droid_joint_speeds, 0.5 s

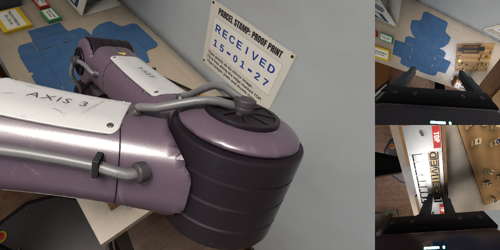R joints 84 59 -112 131 -70 -21 82, 299 -205 88, 0 0 -100, 98 -21 0, 25. L joints 134 13 -134 73 -76 49 144, 571 153 396, 0 0 -100, 9 -100 0, 110. Torso joints 789. Base. Camera 145 -501 635, 51 34 -79, 64 -76 8

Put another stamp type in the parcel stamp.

[0.13, -0.15, 0.09, -0.04, -0.12, 0.19, -0.19, 0.77, 0.00, 0.00, 0.00, -0.01, 0.00, 0.00, 0.00, 0.00, 0.000, 0.000, 0.000, 0.000]
